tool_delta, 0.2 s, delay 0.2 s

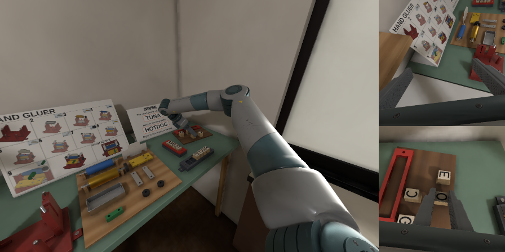R 27 394 725, 55 76 34, 51 1 -86, 27. L -634 111 120, 23 67 70, 93 7 -37, 128. Base. Head -38 25. Camera 435, 0 43 90, 100 0 0

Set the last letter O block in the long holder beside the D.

R522508466501500499473 L500500500500500500500 B500500500
